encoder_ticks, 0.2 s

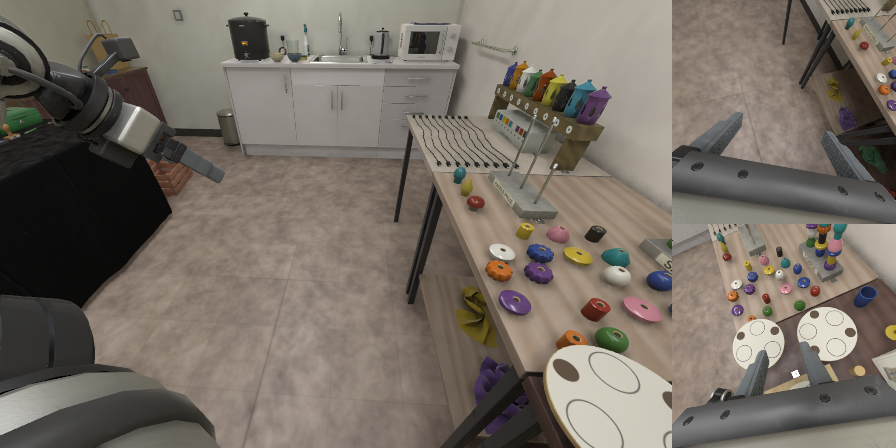R joints 148 104 -115 129 -88 83 12, 373 -367 291, 61 19 -77, 30 -95 0, 44. L joints 126 117 -88 129 -89 87 12, 316 455 291, 64 0 -77, 0 -100 0, 110. Torso joints 373. Base. Head 33 38. Camera 114 47 478, 66 43 -62, 55 -84 0
3733,3236,738,3519,1051,2997,2182,44,3476,3382,1050,3521,1030,3042,2187,110,373,0,0,2048,2426,2481

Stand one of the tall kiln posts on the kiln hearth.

3732,3236,738,3518,1051,2996,2182,44,3476,3382,1049,3521,1029,3041,2187,110,373,-1,0,2043,2427,2481
